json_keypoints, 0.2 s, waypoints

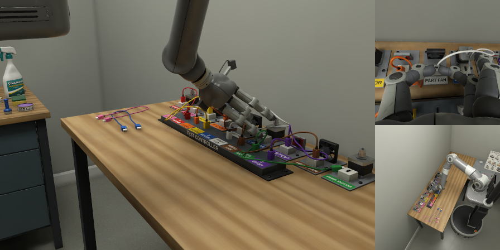R 675 -18 55, 70 -17 -69, -18 -98 6, 5, tips 0 -17 159, 30 94 176, 0 12 161, -30 95 176. Base. Camera -84 -749 378, 57 76 -31, 80 -60 -1
{"arm": {"points": [591.0, 3.0, 138.3, 677.4, -5.5, 54.4, 672.8, -30.1, 56.0], "thumb": [0.0, -16.5, 158.7], "index": [30.3, 94.4, 176.4], "middle": [0.0, 11.8, 161.1], "ring": [-30.3, 94.6, 176.1]}, "base": [0.0, 0.0, 0.000]}

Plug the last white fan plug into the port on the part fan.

{"arm": {"points": [591.9, 2.5, 135.1, 677.8, -8.5, 51.5, 674.1, -28.2, 52.7], "thumb": [0.0, -6.5, 152.7], "index": [30.3, 94.1, 175.9], "middle": [0.0, -4.2, 151.1], "ring": [-30.3, 94.0, 176.8]}}
